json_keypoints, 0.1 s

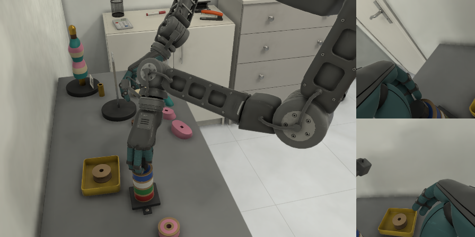R 364 -155 201, 16 63 -76, 97 -24 0, 68, tips 15 5 125, 24 88 125, 6 88 125, -10 40 66. L 416 46 134, 1 0 -100, -52 -86 0, 34, tips 15 -22 124, 24 -71 125, 6 -70 125, -10 -40 66. Base. Camera 517 650 702, -26 -77 -58, -95 31 0
{"right": {"points": [345.0, -229.9, 292.3, 320.9, -144.0, 200.7, 406.5, -165.4, 200.6], "thumb": [14.6, 5.1, 124.5], "index": [23.8, 88.2, 125.4], "middle": [6.2, 88.3, 125.3], "ring": [-10.2, 40.0, 66.0]}, "left": {"points": [415.3, 45.8, 253.9, 402.5, 22.7, 133.8, 430.3, 68.8, 134.0], "thumb": [15.0, -21.9, 124.1], "index": [23.7, -71.3, 125.1], "middle": [6.3, -69.9, 125.4], "ring": [-9.8, -40.0, 65.6]}, "base": [0.0, 0.0, 0.000]}

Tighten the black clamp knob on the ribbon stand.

{"right": {"points": [345.0, -229.9, 292.3, 320.8, -143.9, 200.7, 406.6, -165.4, 200.6], "thumb": [14.7, 4.6, 124.5], "index": [23.8, 88.9, 125.4], "middle": [6.1, 89.2, 125.3], "ring": [-10.3, 40.0, 65.5]}, "left": {"points": [415.4, 46.0, 253.9, 400.1, 28.6, 133.8, 432.7, 62.8, 134.0], "thumb": [14.9, -24.1, 124.1], "index": [23.7, -67.3, 125.1], "middle": [6.3, -64.9, 125.4], "ring": [-9.8, -40.0, 65.7]}, "base": [-0.1, 0.0, 0.000]}
